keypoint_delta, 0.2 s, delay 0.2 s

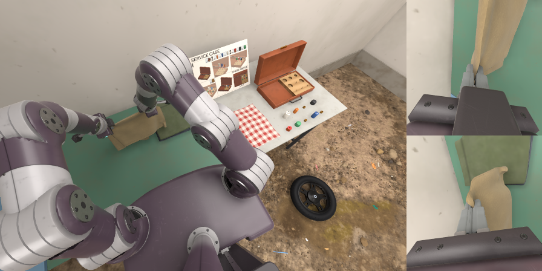R -263 647 487, -24 84 48, 38 54 -75, 4. L -443 652 384, -24 86 46, 39 52 -76, 7. Base. Camera 895, 0 89 46, 100 0 0

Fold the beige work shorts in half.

R495501467506510487504504492 L494499469504503491506510485 B500500500
